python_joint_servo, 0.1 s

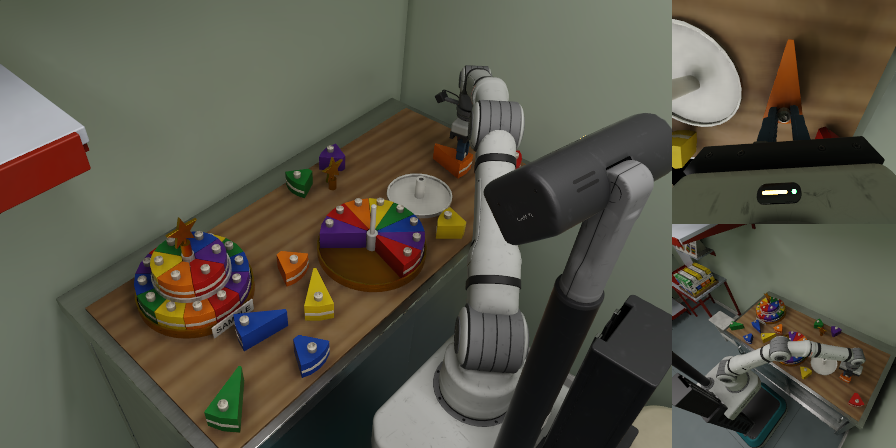R joints 52 52 60 0 68 -62, 486 -553 976, 0 -1 -100, 18 -98 1, 18. Torso joints 511. Base. Camera -180 646 1941, 51 -53 -68, -72 -69 0
arm.servo_j([0.914, 0.903, 1.040, -0.003, 1.190, -1.089])
arm.gripper.move(0.018)
torso.move(0.511)
base.move(0.000, 0.000, 0.000)

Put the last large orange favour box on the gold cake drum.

arm.servo_j([0.901, 0.812, 1.149, -0.003, 1.172, -1.049])
arm.gripper.move(0.015)
base.move(0.000, 0.000, -0.001)
